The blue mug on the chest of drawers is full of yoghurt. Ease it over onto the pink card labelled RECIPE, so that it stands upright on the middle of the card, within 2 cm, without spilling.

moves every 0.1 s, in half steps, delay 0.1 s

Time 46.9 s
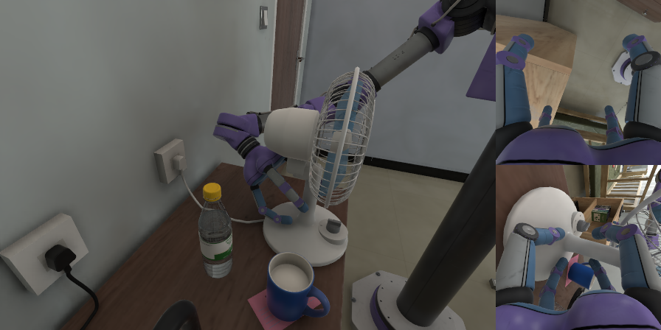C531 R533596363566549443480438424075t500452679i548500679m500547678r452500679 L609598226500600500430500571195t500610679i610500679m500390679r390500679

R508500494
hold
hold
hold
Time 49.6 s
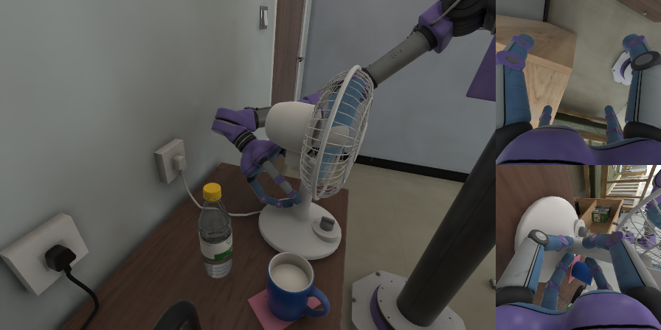C531 R529595374565549442479438424051t500470678i529500678m494541681r470499678 L609598226500600500430500572195t500610679i610500679m500390679r390500679

Ri503500501m507487496
Rm508490497 L500500500
Rm502499499
R500500500m499503501
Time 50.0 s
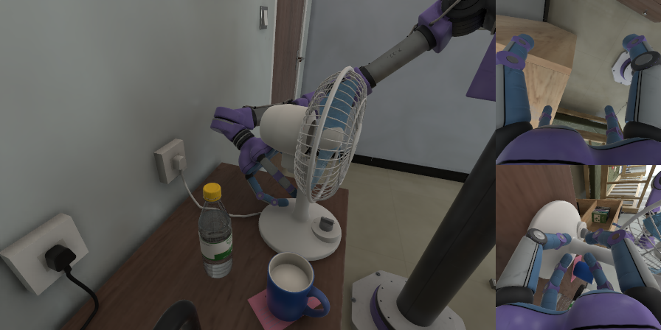C531 R529596375566549443480438424040t500468679i532500679m502528677r467500679 L609598226500600500430500571195t500610679i610500679m500390679r390500679

R500500500t500498500i502500500m498507502r498500500
R496500498t500489500i512500500m499515501r489500500 L500500500
R492500496500498500500t500489500m499516501
R490500493m500516501
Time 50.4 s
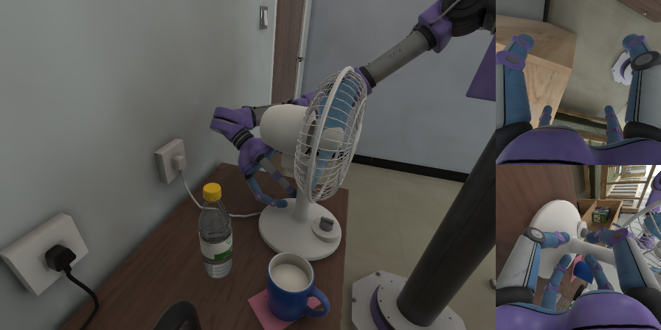C531 R528595375566549443480438424058t500459679i540500679m500537677r460500679 L609598226500600500430500571195t500610679i610500679m500390679r390500679

R490500491502498502500m500513502
R492500492502496502500m501510502
R492502494m500501501
R492500492500498500500m500496500
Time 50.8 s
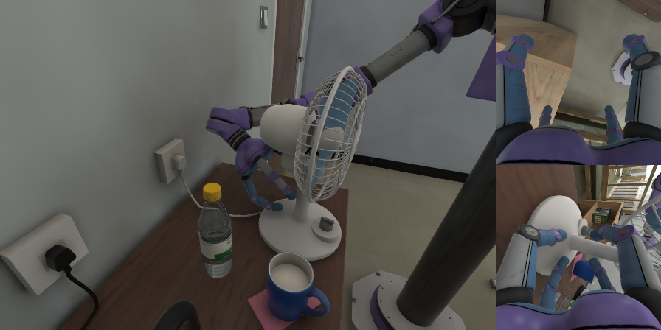C531 R526596373567550445482439423073t500456679i544500679m500550679r457500679 L609598226500600500430500571195t500610679i610500679m500390679r390500679

R492500492502498502500m500494499
R495500490502496502500
R497500490m500498500
R499502488500496500500
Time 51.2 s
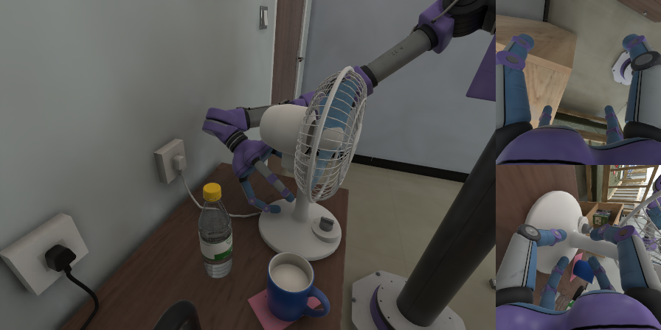C531 R525596372568551447484439422068t500456679i544500679m500544679r457500679 L609598226500600500430500571195t500610679i610500679m500390679r390500679

R501500488500496502500
R503500488502496502500
R505500490
R506502492502498502500
